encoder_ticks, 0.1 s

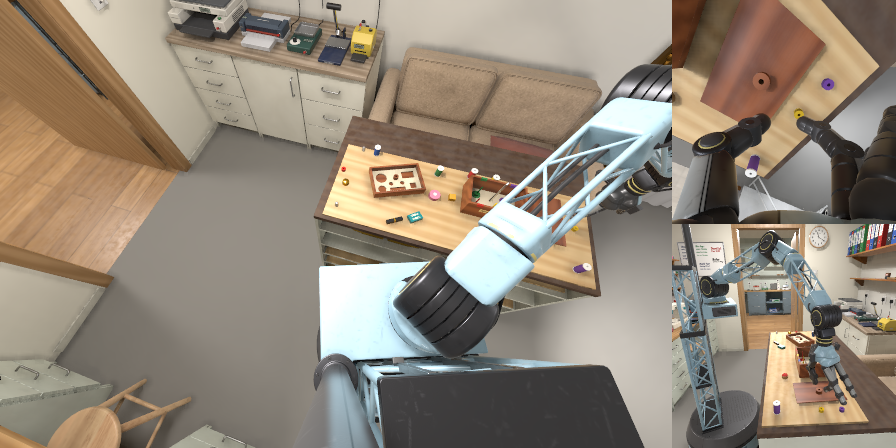R joints 50 64 -29 73 34 52 -10, 396 -748 111, 0 0 -100, 25 -97 0, 35, tips 0 -30 176, 30 125 157, 0 28 178, -30 125 157. Torso joints 662. Camera 1 200 951, 43 -2 -90, -5 -100 0
2611,2776,1717,2878,2430,2634,1934,35,0,-30,176,30,125,157,0,28,178,-30,125,157,662

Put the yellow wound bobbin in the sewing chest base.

2653,2833,1728,2804,2430,2639,1922,35,0,-30,176,30,125,157,0,28,178,-30,124,158,662
